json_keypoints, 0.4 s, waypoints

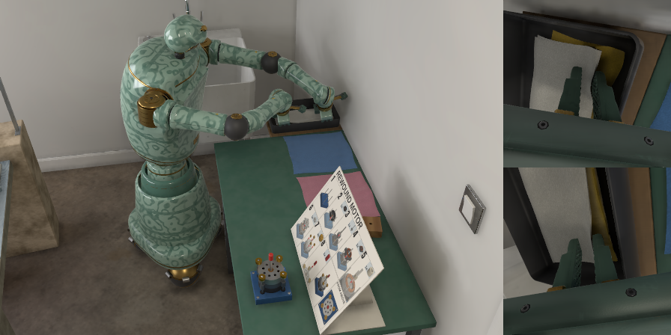R 509 160 37, -4 56 -83, 34 -77 -54, 15. L 672 236 34, -2 54 -84, 34 -79 -51, 14. Base. Camera 953 -1691 1335, -24 74 -63, 96 29 -2
{"right": {"points": [514.3, 93.0, 136.6, 503.0, 173.4, 46.5, 515.0, 146.0, 27.5]}, "left": {"points": [674.5, 171.3, 134.8, 678.3, 222.5, 25.0, 666.5, 249.6, 42.6]}, "base": [0.0, 0.0, 0.000]}

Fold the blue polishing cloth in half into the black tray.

{"right": {"points": [514.1, 90.3, 140.0, 502.7, 170.8, 49.9, 514.8, 143.5, 30.9]}, "left": {"points": [674.3, 168.7, 138.2, 678.5, 219.9, 28.4, 666.7, 247.1, 46.1]}}
